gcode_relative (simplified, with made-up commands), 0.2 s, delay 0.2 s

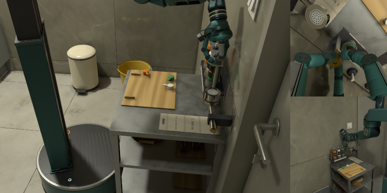R 561 -403 233, 5 -5 -100, 14 99 -4, 16, tips 0 -13 148, 10 6 151, -21 12 151. Base. Camera 53 -1251 773, 21 77 -60, 97 -26 1

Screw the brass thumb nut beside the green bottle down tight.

G91 G1 X0.0 Y0.0 Z0.0 A0.0 B0.0 C0.0 S15.9
M100 (thumb) 0.0 -13.2 7.1
M100 (index) 21.2 12.1 15.1
M100 (middle) -24.1 14.1 14.1
